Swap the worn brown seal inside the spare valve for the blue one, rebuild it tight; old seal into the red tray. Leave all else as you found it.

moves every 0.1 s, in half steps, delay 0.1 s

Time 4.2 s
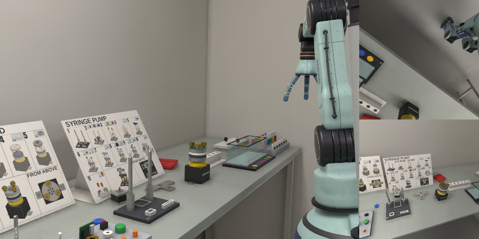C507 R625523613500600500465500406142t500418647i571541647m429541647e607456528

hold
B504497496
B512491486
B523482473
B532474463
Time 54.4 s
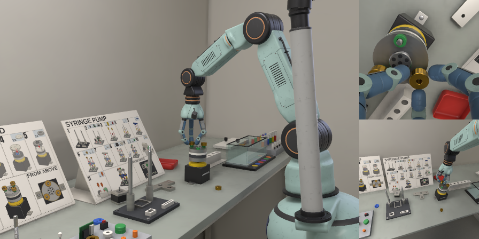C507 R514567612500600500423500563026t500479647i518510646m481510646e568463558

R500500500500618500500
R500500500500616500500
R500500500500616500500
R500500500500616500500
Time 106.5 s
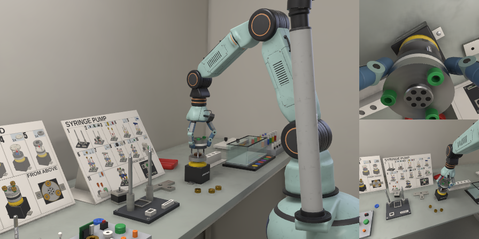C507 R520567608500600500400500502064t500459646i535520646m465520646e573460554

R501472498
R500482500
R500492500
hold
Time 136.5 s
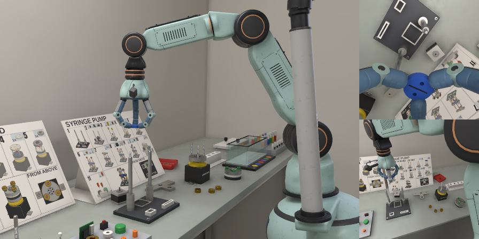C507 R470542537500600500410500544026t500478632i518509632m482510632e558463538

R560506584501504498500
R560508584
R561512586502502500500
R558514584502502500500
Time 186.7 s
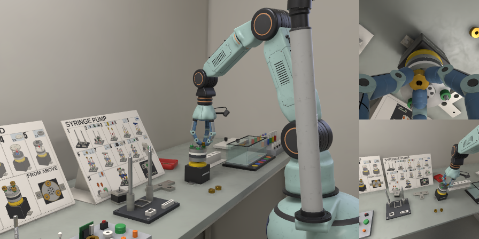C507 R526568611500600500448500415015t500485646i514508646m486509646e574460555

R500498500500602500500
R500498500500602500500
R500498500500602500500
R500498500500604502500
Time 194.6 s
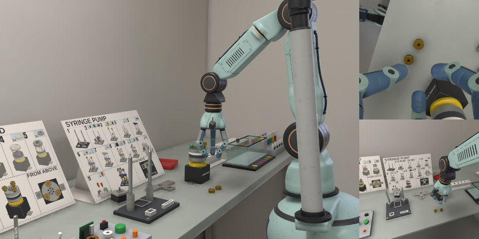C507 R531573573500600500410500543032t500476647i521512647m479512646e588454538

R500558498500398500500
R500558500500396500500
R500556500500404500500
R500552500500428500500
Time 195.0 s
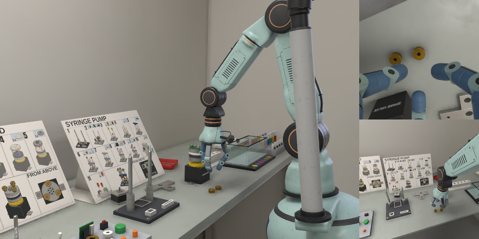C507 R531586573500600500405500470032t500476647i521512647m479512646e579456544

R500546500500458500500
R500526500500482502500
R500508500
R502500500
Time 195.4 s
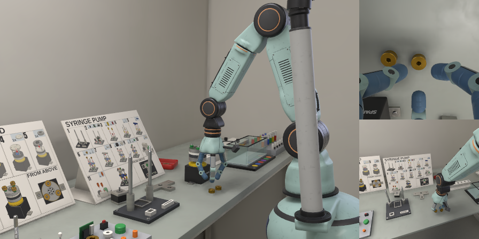C507 R531592573500600500412500452032t500476647i521512647m479512646e574458547

hold
R500502500
R500516500
R502530500
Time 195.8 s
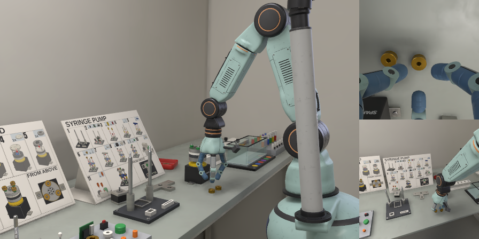C507 R531593573500600500412500452032t500476647i521512647m479512646e573458547

R502536500
R500536500
R500532500
R500526500
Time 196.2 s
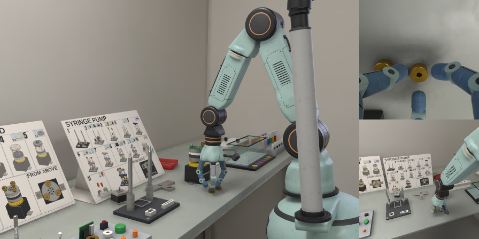C507 R531601573500600500412500452032t500476647i521512647m479512646e567461551

R500514500
hold
hold
Rt500505500i496498500m504498500
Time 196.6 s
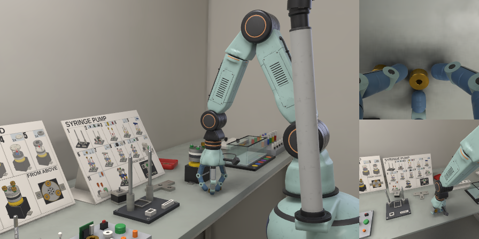C507 R531603573500600500412500452032t500476647i521512647m479512646e565462552

hold
Rt500505500i496498500m504498500
Rt500505500i496497500m504498500
Rt500505500i496497500m504498500
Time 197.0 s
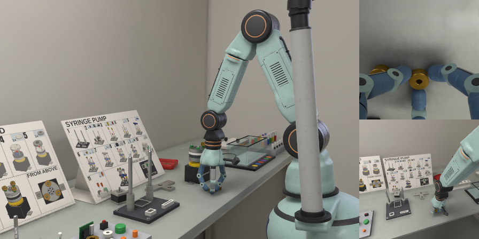C507 R531603573500600500412500452021t500482647i517510647m483509647e565462552

Rt500505500i496497500m505498500
Rt500503498i497498498m503498498
Rt500507496i491495495m509495495
Rt500511494i486492492m514492492
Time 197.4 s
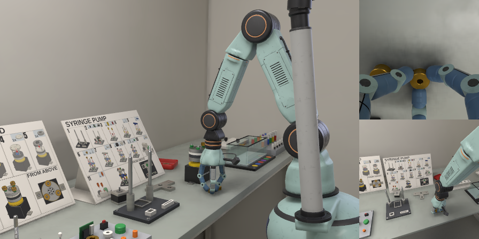C507 R531603573500600500412500452018t500484647i515509647m485509647e565462552

Rt500512494i485491491m515491491
Rm514491492
hold
Ri485492492
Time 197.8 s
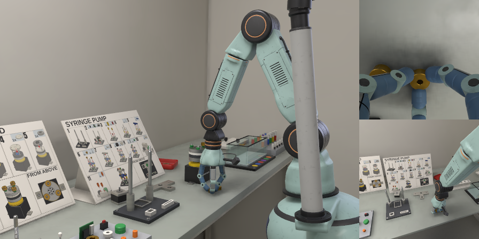C507 R531603573500600500412500452016t500485646i515508646m486508646e565462552

hold
hold
R500478500
R500456500
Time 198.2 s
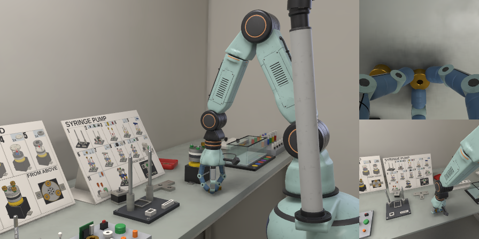C507 R531601573500600500412500452016t500485646i515508646m485508646e567461551

R502448500500500498500
R502452500
R500472500
R500492500
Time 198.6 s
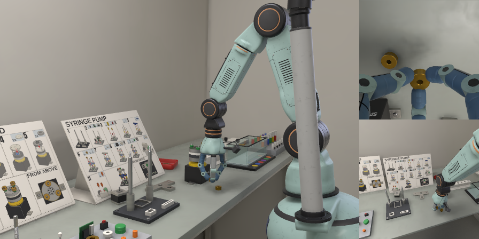C507 R532592573500600500412500452016t500485646i515508646m485508646e575458546

hold
hold
R500478500
R500454500500494502500
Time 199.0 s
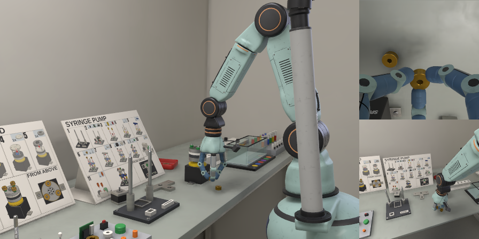C507 R531590573501600500412500452016t500485646i515508646m485508646e576457545

R500432500500470500500
R500414500500446500500
R497406505500432500500
R494408516501426498500
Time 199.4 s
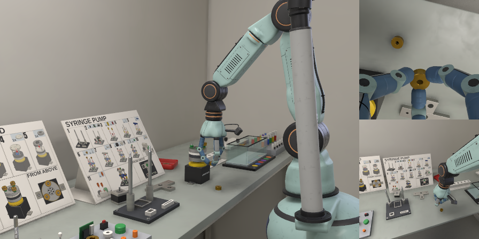C507 R531572573499600500434500425016t500485646i515508646m485508646e589454538

R482426542501420498500i486491492m514493493
R469448566500414498500
R463474582500420498500
R460492588500428500500
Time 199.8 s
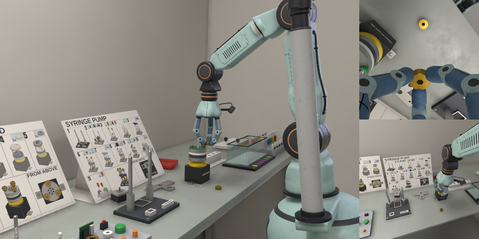C507 R525560586500600500489500401016t500485646i515508646m486508646e586455540

R461498590500432500500
R460500588502434500500
R462504586502434500500
R466510577502438500500
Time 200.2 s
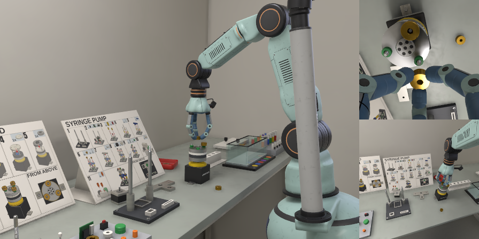C507 R517560605501600499539499408016t500485646i515508646m486508646e574459552

R477522549502454501500
R491530521502474501500
R499520504
hold
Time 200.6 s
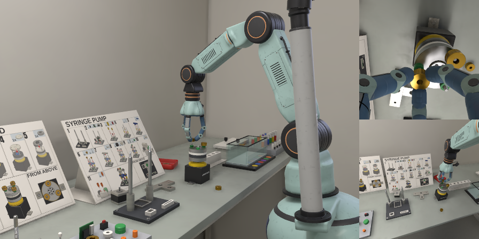C507 R514565612500600500559500419016t500485646i515508646m486508646e569462557

hold
hold
hold
R498504500500498500500
R498508500
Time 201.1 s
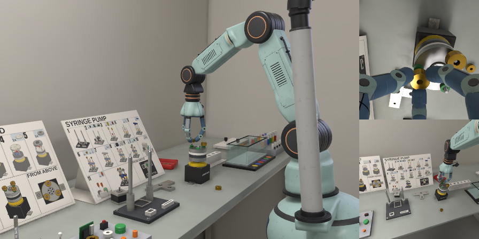C507 R514565612500600500559500419016t500485646i515508646m486508646e569462557

R498510500
R500508500
R500508500
R500508500
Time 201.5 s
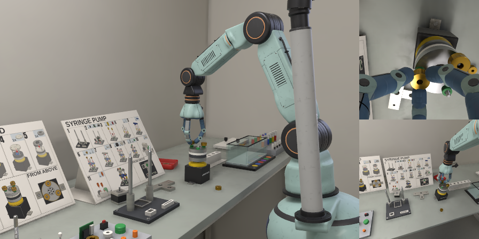C507 R513567612500600500559500420016t500485646i515508646m486508646e568463558

R500506500i485492492m513491493
R500500500
hold
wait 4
R500500500500548500500
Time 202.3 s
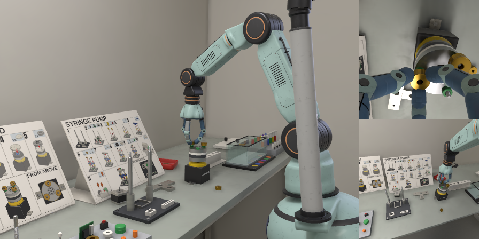C507 R513567612500600500559500420016t500485646i515508646m486508646e568463558

R500500500498596500500
R500500500498612500500
R500500500500610500500
R500500500500612500500
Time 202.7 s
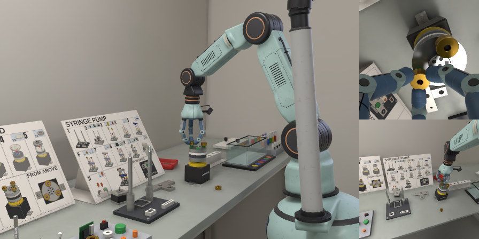C507 R514567612500600500486500401016t500485646i515508646m486508646e568463558

R500502500500612500500
R500502500500614500500
R500500498500612500500
R500500498500612500500
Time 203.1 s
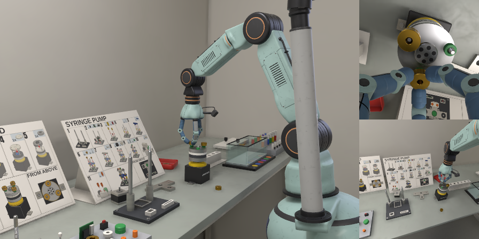C507 R514567612500600500417500445016t500485646i515508646m486508646e568463558

R500502498500612500500
R500502498500614500500
R498500500500614500500
R498502500500614502500
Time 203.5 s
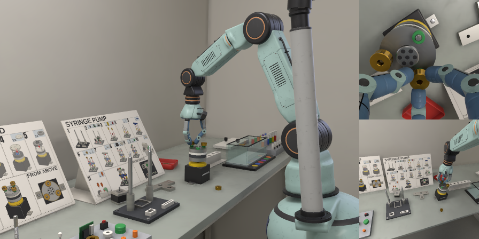C507 R514567612501600500403501526016t500484646i515508646m486508646e568463558

R498502500500614502500
R498502500500614500500
R498502500500612500500
R498502500500612502500
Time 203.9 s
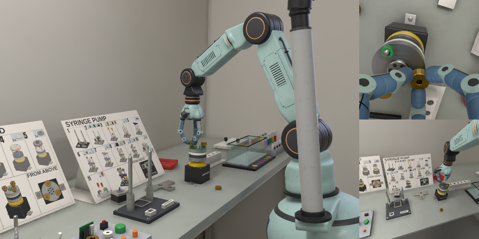C507 R514567612501600500456500590016t500484646i515508646m485507646e568463558

R498502500500612502500
R498502500500614500500
R498502500500612500500
R498502500500612502500
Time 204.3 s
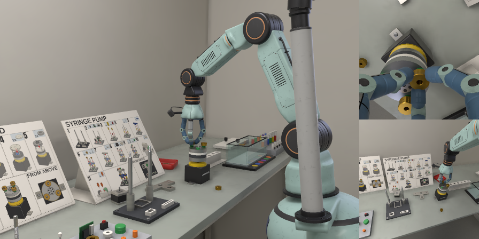C507 R514567612501600500539500592016t500484646i515508646m485507646e568463558

R500502500500610502500
R500502500500612500500
R498502500500614500500
R500502500500612500500
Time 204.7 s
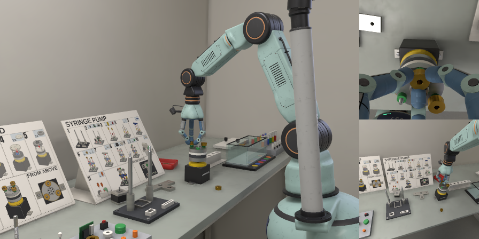C507 R514567611500600500595500532016t500485646i515508646m485508646e568463558

R500502502500612500500
R500502502500612500500
R500502500500604500500t500509496i489494494m510495495
R500502500500568500500t500503499i496498499m504498499
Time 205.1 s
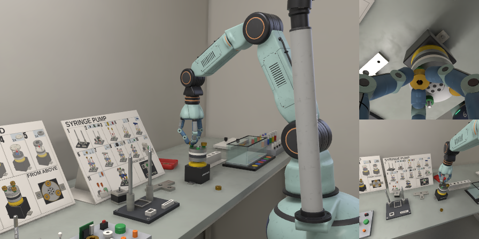C507 R513567612500600500588500452016t500484646i515508646m486508646e568463558

R500502500500526500500t500499500i501500500m499500500
Rt500497500i502502500m497501500
Rt500497500i502502500
R502502500500500500500m498501500
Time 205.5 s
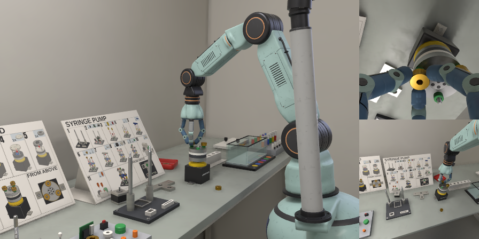C507 R514567612500600500582500442022t500481646i517509646m483509646e568463558

Rt500498500
R500498500500492500500m499501500
R498500500500452500500
R500500500500410500500t500499500
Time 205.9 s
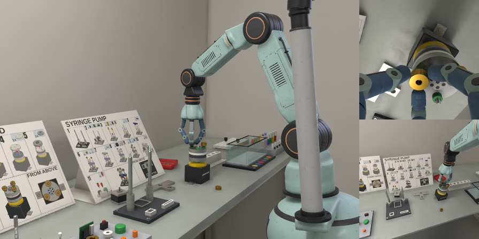C507 R514567612500600500589500455025t500480646i518510647m482510646e568463558

R500500500500392500500
R500500500500388500500
R500500500500386500500
R500500500500386500500
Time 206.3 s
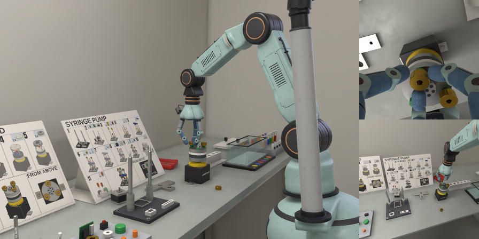C507 R514567611500600500593500536025t500479646i518510647m482510646e568463558

R500500500500388500500
R500500500500388500500
R500500500500388500500
R500500500500388500500
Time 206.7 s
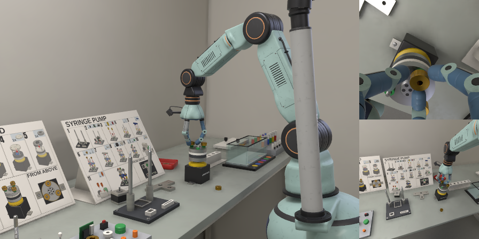C507 R514567611500600500535500594025t500479646i518510647m482510646e568463558

R500500500500386500500
R500500500500386500500
R500500502500388500500
R500500502500388500500
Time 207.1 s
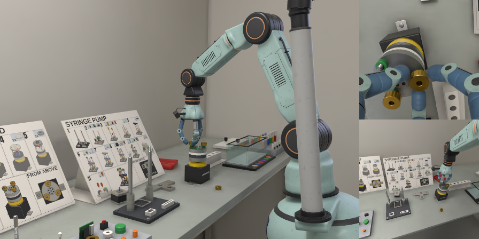C507 R514567612500600500452500588025t500479646i518510647m482510646e568463558

R500500500500388500500
R500500500500388500500
R500500500502388500500
R500500500501388498500
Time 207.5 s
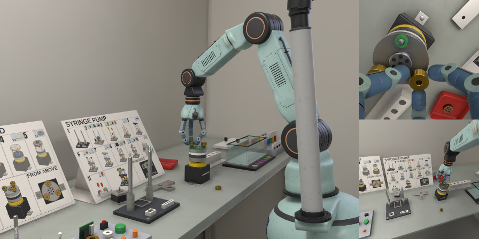C507 R514567612500600500402500522025t500479646i518510647m482510646e568463558

R500500498500388498500
R500500500500388500500
R500500500500388500500
R500500500500388500500
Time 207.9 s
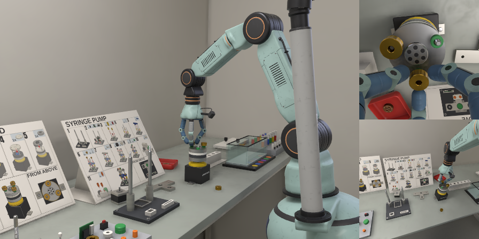C507 R514567612500600500419500442025t500479646i518510647m482510646e568463558

R500500500500388500500
R500500500500386500500
R500500500502388500500
R500500500502388500500
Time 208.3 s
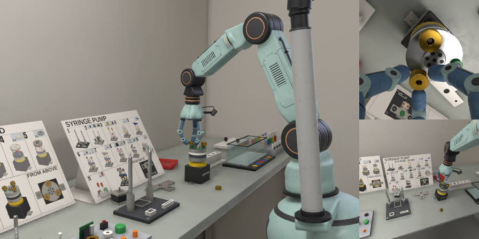C507 R514567612500600500490500401025t500479646i518510647m482510646e568463558

R500500500500386500500
R500500500500396500500t500505500i496498500m504498500
R500500500500432500500
R500500500500472500500t500505500i495498500m504498500
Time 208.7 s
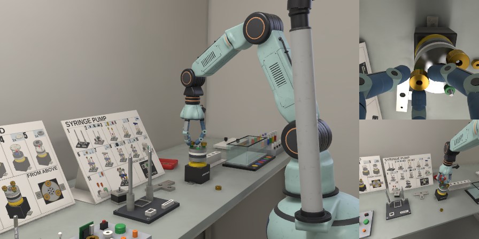C507 R514567612500600500557500418020t500482647i516509647m484509647e568463558

Rt500499500i499500500m504498500
Rt500503498i496497497m504498498
Rt500508496i490493494m510495495
Rt500510496i489493494m510494494
R500500500500508500500
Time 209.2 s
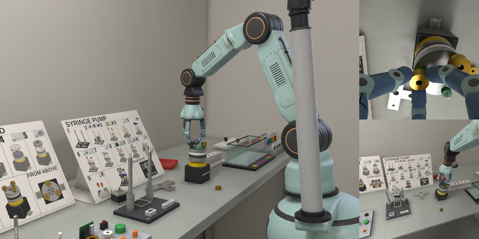C507 R514567612500600500559500420017t500483646i515508646m486508646e568463558

R500500500500546500500
R500500500500588500500
R500500500500608500500i488494494m510494494
R500500500500612500500t500510496i487494494m512492494
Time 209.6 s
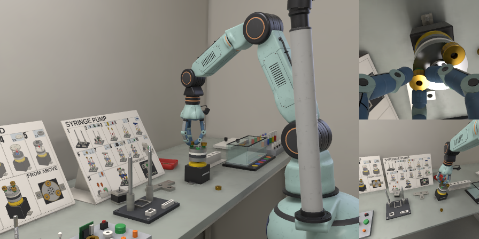C507 R514567612500600500508500400017t500484646i515508646m486508646e568463558

R500500498500612500500t500511495i485493492m513491492
R500500498500612500500
R500500500500614500500m514491492
R500500500500614500500
